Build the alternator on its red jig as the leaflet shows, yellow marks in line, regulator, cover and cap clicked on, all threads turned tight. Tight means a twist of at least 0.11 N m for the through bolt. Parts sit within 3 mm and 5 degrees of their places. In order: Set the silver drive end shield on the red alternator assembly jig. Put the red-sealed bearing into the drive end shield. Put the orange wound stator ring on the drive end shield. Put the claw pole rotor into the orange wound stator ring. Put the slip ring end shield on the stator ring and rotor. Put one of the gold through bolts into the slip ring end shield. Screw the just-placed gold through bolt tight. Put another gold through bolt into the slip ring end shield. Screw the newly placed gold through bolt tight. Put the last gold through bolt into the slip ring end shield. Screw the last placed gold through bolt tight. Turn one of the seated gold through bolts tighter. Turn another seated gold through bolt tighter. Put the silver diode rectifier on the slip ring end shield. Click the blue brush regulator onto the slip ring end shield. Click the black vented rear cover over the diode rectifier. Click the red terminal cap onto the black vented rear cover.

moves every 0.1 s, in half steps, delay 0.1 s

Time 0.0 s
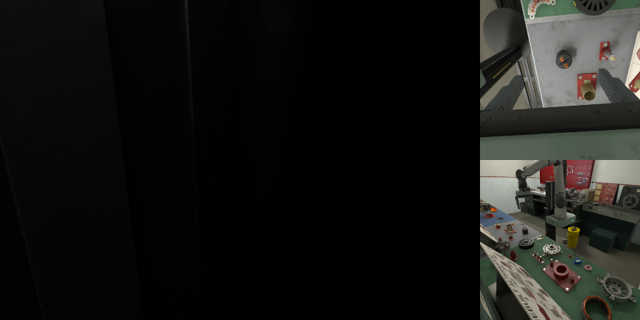C519 R553539356500600500571500570110e488449301

hold
R500494500
R500480500e500482500
R500466500e500464500
R500460500e501458502
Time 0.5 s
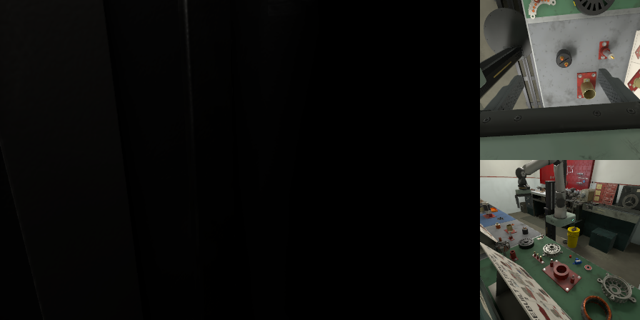C519 R553535356500600500571500570110e488445301

R500464500e501460502
R500474500e501470502
R500490500
hold
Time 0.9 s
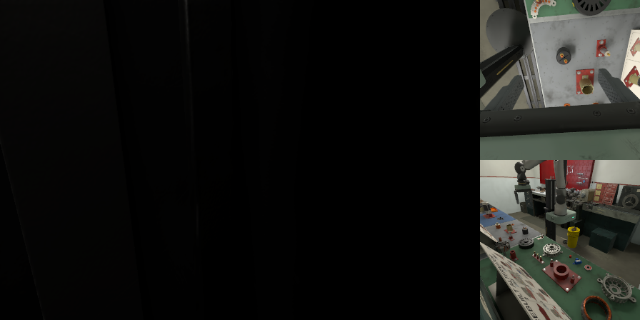C519 R553529356500600500571500570110e488439301

hold
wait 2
B501500498
B506500489
B515500475
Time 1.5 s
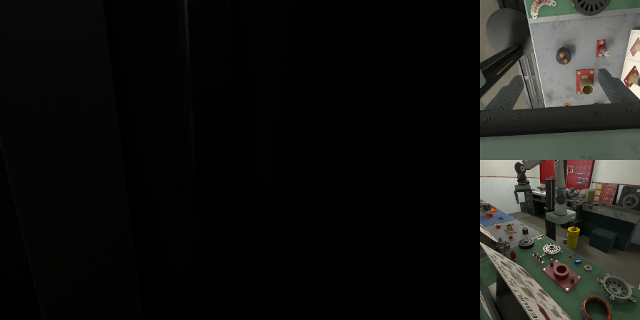C519 R554529356500600500571500570110e488439302

B524500460
B532501448
B537503439
B541505433
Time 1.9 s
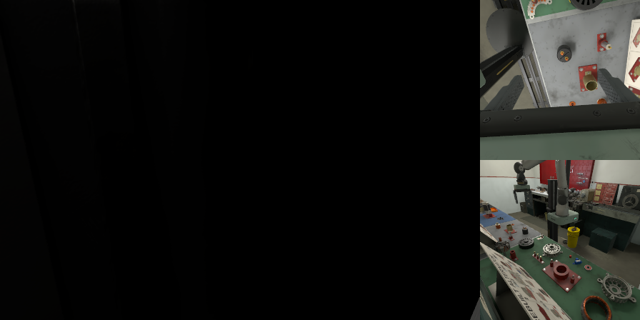C519 R555529354500600500579500562110e484439308

B542506430
B540508433
B535510439
B529510447
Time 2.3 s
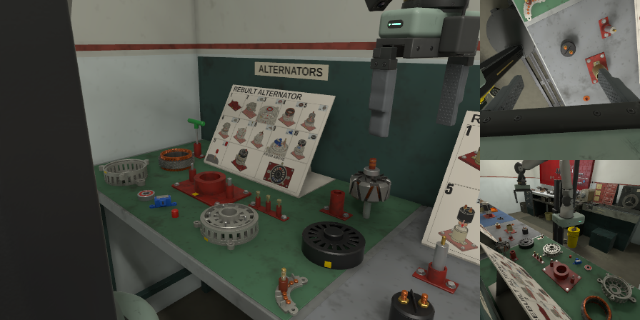C519 R555529350500600500590500544110e476439319

B522509459
B514506474
B506503489
hold
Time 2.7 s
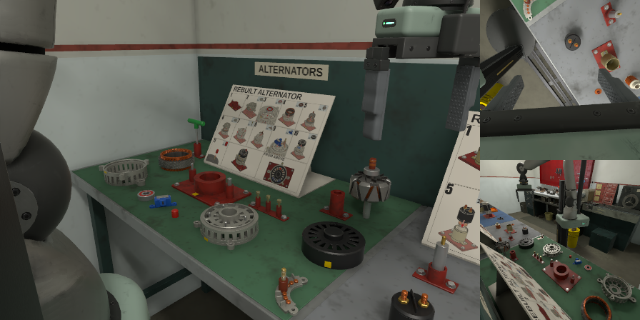C519 R553529345500600500595500532110e471439325

hold
hold
hold
hold
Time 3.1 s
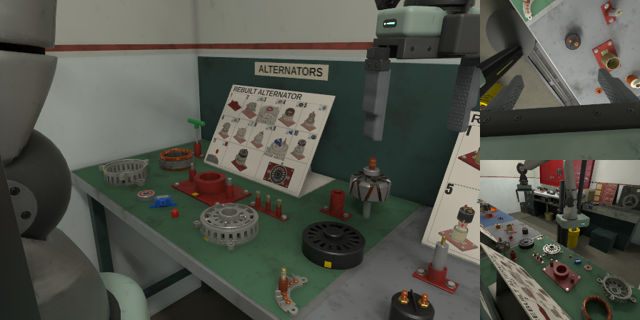C519 R553529345500600500595500532110e471439325

R484504521500502500500
R466508545
R447512569500504500500
R434518585500506500500
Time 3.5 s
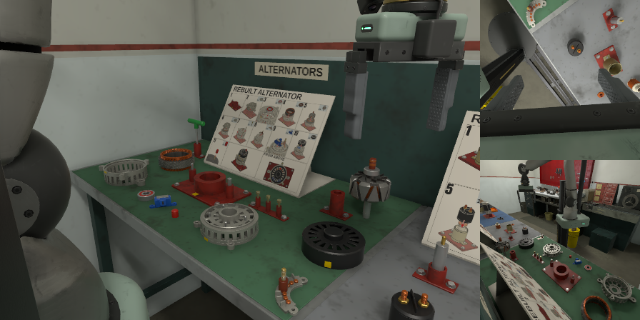C519 R548530352500600500595500530110e469439324

R428518593500506500500
R429518595500506500500
R428518593500506500500
R428518593500506500500
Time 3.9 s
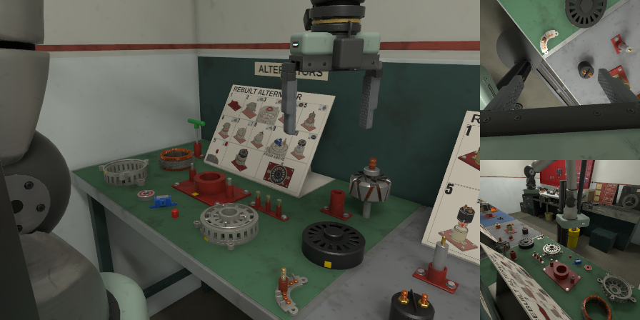C519 R533535372500600500597500526110e465438326

R427518594501506502500
R429518595501506502500
R429518595502508499500
R428520593502506499500
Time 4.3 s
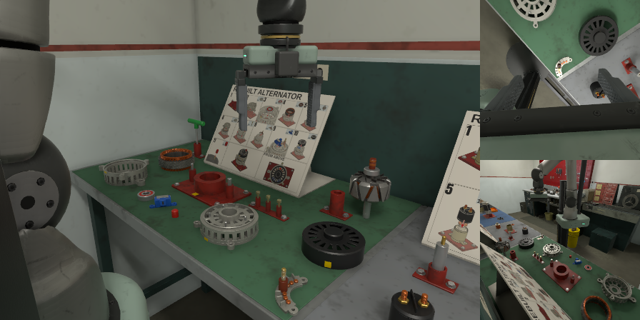C519 R517539394500600499598500520110e464439331

R428518593501506502500
R429518595501506502500
R428518593502506499500
R427518594502506499500
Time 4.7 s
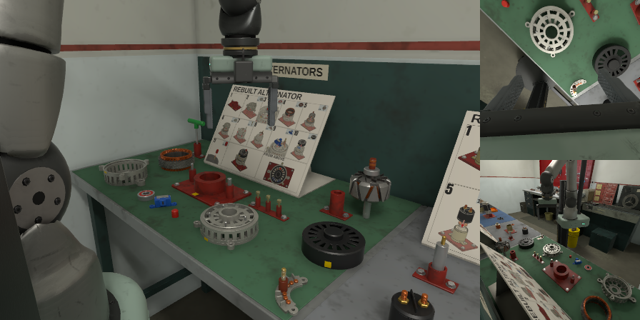C519 R500543415500600500599500515110e464442342

R428518593500506500500
R429518595501506502500
R430518593503506501500
R434518585502506499500
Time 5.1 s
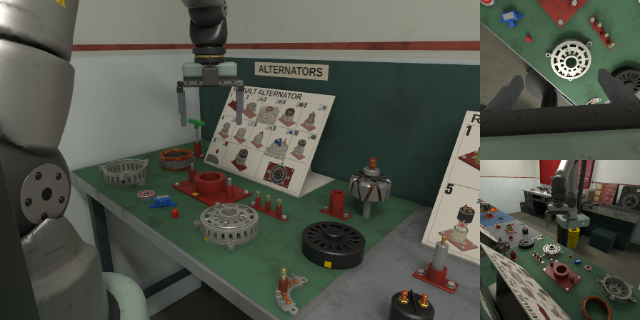C519 R484547436500600500599500510110e462447356

R448514567500504500500
R466508545
R484504521
R496502506
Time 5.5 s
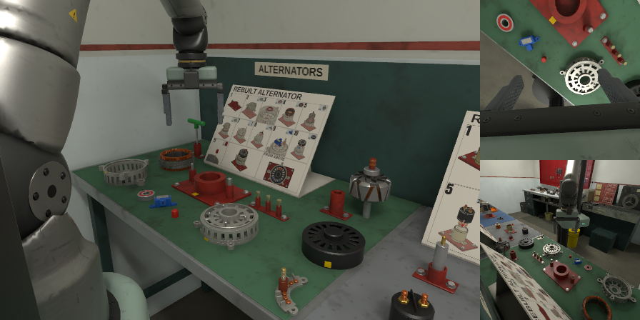C519 R474549449500600499600500508110e459453368

hold
hold
R496478501
R489462506500498500480
R471478515500492500500
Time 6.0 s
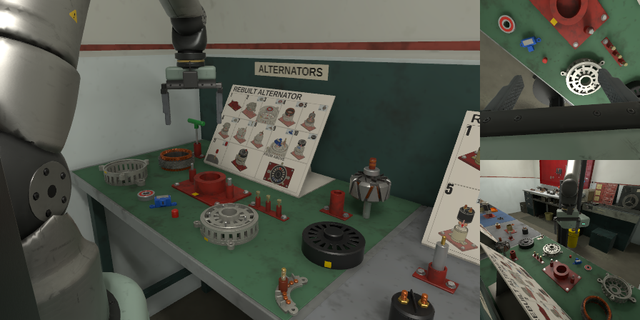C519 R474548449500600500600500508110e459453367

R454510526500486500500
R433536538500480500500
R417548546500476500500
R408556550500472500500
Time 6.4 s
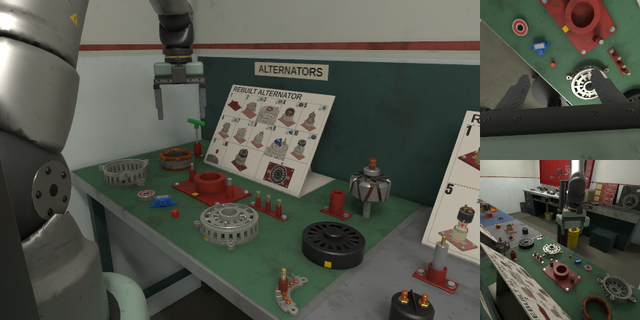C519 R464548455500600500598500518090e456456371

R405558553502470499500
R405558553502472499500
R405558553500472500500
R405558553501472502500
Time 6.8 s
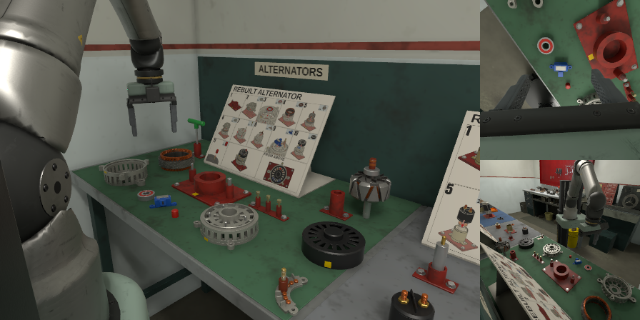C519 R443561467500600500592500539090e449467384

R405558553501472502500
R405558553502470499500
R405560553502470499500
R407558552501472502500
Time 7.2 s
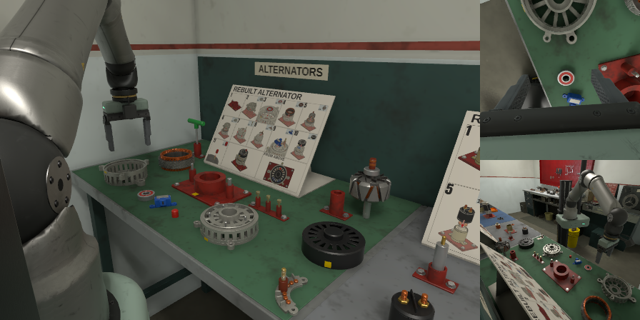C519 R419576480501600500579500561090e437490398

R412554550501474502500
R431542539502480499500
R452530527502486499500
R477514513
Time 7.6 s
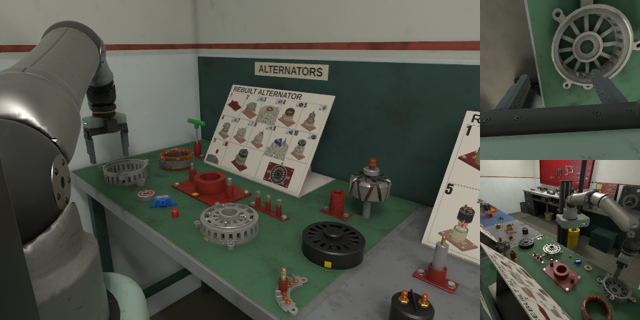C519 R403586489500600499568500573090e429509404

hold
R501498502
hold
hold
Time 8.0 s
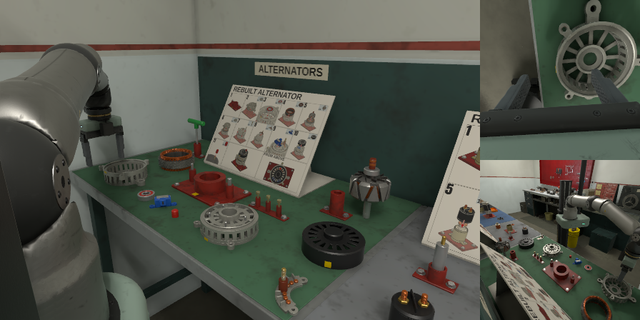C519 R400587490500600500566500575090e427516405

R497520499500500500460
R497542499500500500460
R498552501500500500463
R500546500
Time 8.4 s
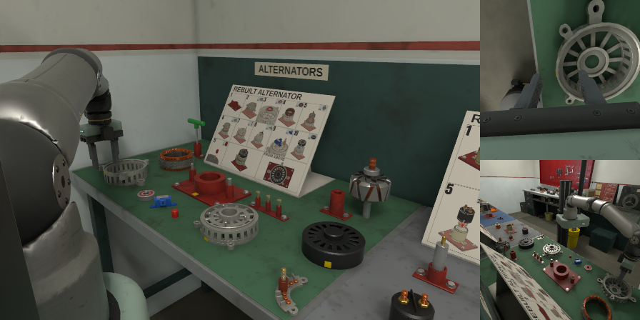C519 R400593490500600500566500575047e426520406

R500544500
R500538500
R500524500
hold
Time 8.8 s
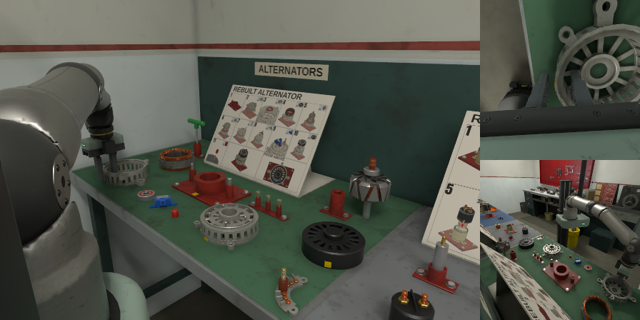C519 R400603490500600500566500575032e426525406

R500500500
R500500500500500500468
hold
hold
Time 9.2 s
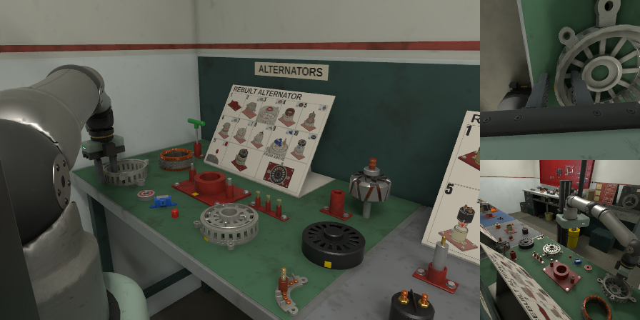C519 R400603490500600500566500575017e426525406

hold
hold
hold
R502478499
R507454497
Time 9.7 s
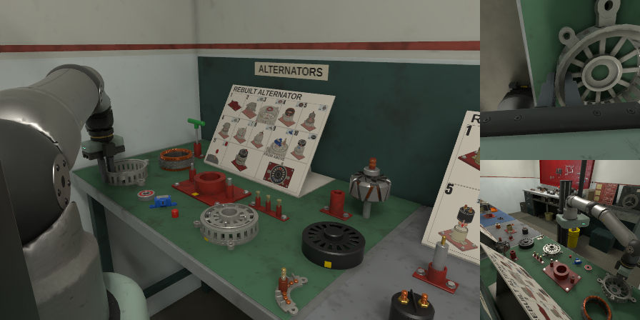C519 R400601490500600500566500575012e426523406

R524444491
R544448486
R565452480502502499500
R581458471503504497500
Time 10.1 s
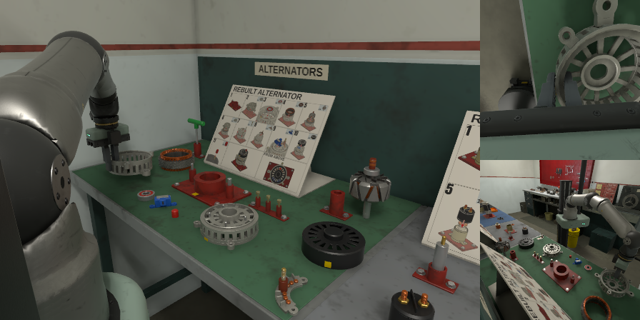C519 R407592488499600500566500575012e430511405

R594460466
R600460464501502497500
R604466463501504497500e561426470
R605472462503504497500
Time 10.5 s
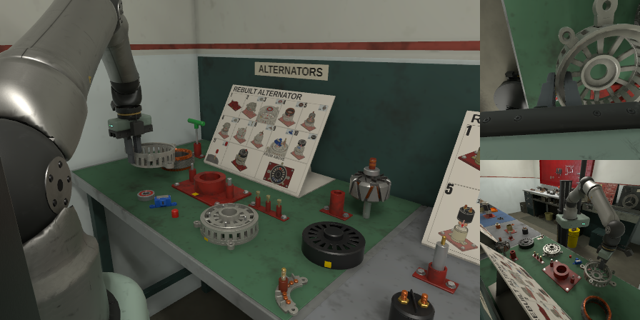C519 R428584480501600501568499573011e442490399

R605480462503504497500
R605488462501504497500
R605492462501504497500
R600494464
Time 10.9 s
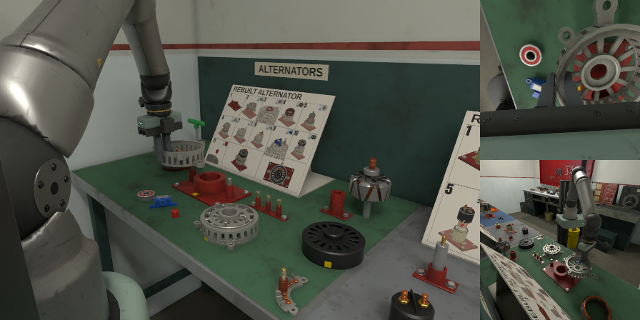C519 R454580471502600502570497571011e458476391

R579496470501502497500
R557502481501502497500
R534512489
R519520493501502497500
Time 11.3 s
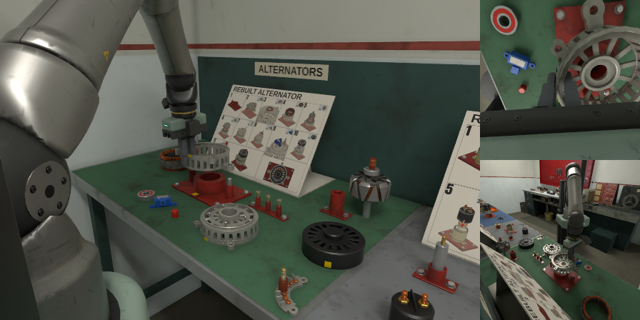C519 R467581466502600502571497570011e464473388

R506514498
hold
R500496500503500497500
hold
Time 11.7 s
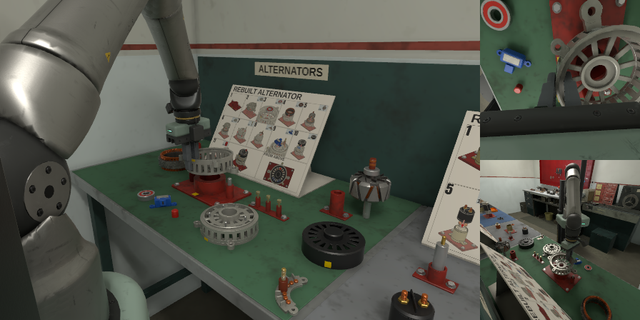C519 R469584465503600503571496570011e465474389

hold
hold
R497496508503512501500
R492496512505522502500
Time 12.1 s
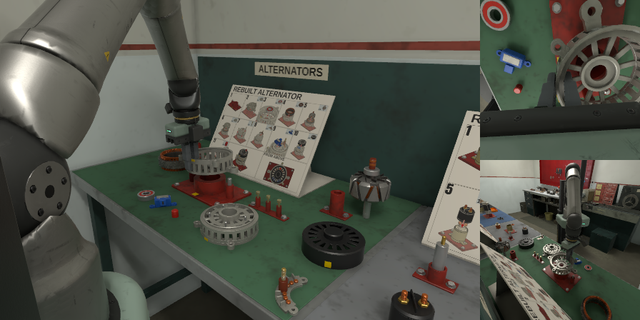C519 R469584465503600503572495569011e464474389

R492496512505524502500
R493494509504522500500
R496496506503514501500
R499496503502504499500
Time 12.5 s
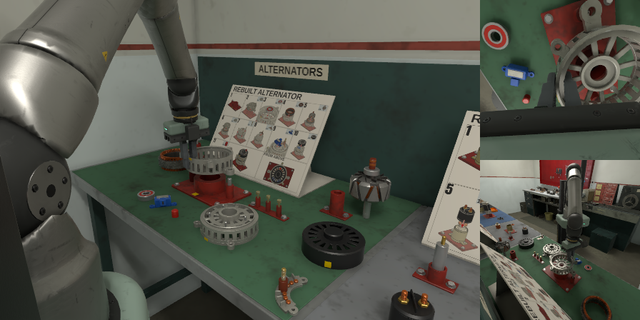C519 R467583468502600505583496555011e462474389

hold
hold
R500498500
R500502500
R499506498
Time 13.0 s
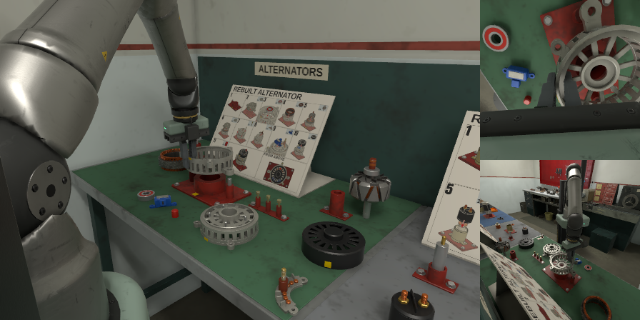C519 R467583468502600506584496555011e462474390

R499508498
R499508498
R500508500
R500508500
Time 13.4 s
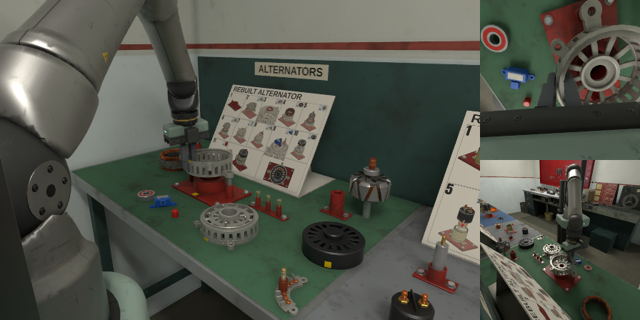C519 R466585468502600506584496555010e462475390

R500506500
R500506500
R500508500499500498500
R500508500
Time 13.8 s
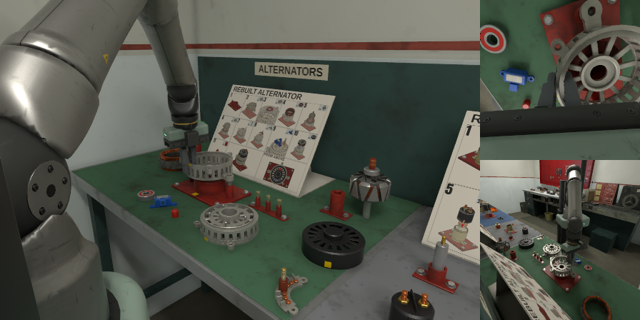C519 R466588468502600506584496555011e462476391

R500506500
R500506500
R500508500
R500508500
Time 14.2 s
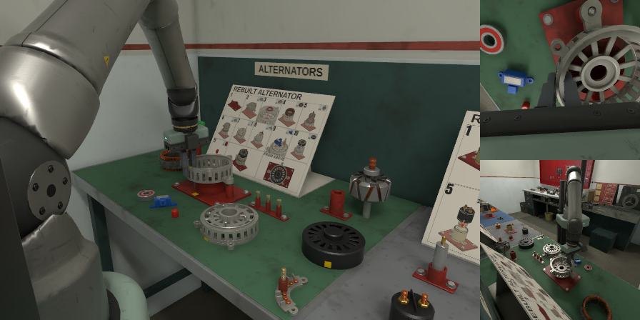C519 R466590468502600505584496555010e462478392

hold
R500500500
hold
hold
R500502500498500501522
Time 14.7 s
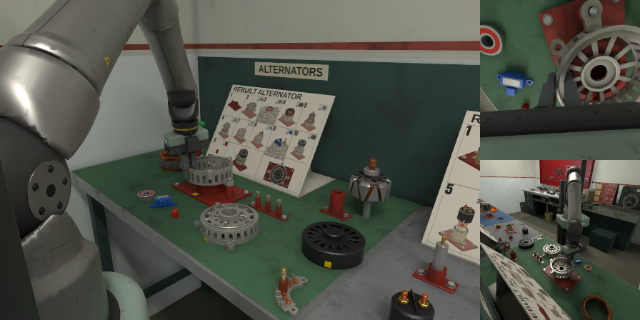C519 R466591468502600505584495554011e462478392

hold
hold
hold
hold
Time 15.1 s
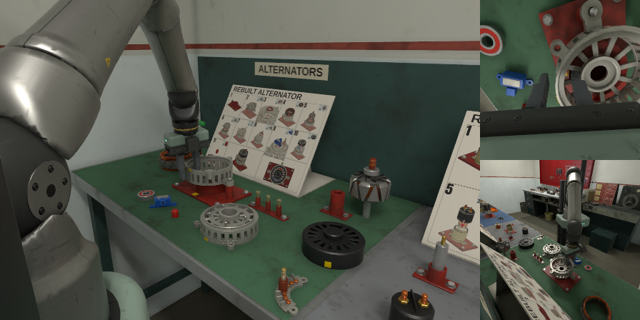C519 R466591468501600505584496554033e463478393

hold
R500472500
R497444499
R484436497
R467446498498500501532
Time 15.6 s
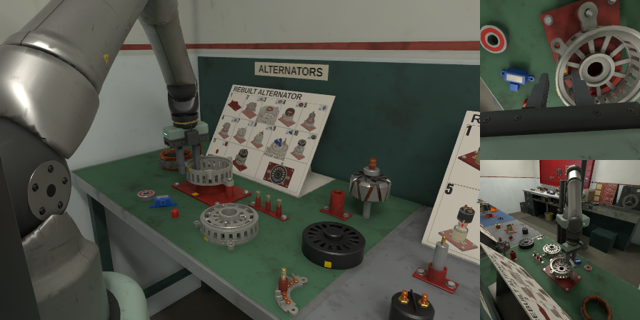C519 R466585468502600505584496554033e462475390

R443472496498498501500
R424500492496498501500
R407528490494498502500
R400546491494498502500
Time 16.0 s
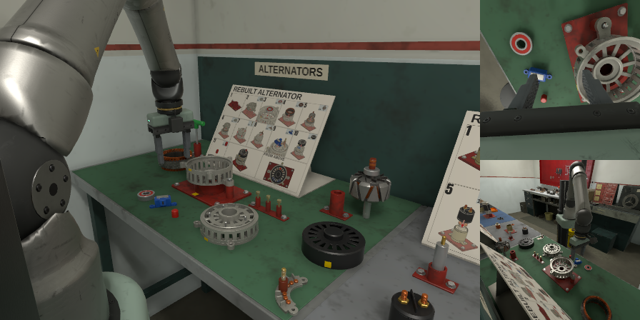C519 R454579467501600503583497555065e456472388

R417546491
R447532495498498501500
R475516497
R491506499
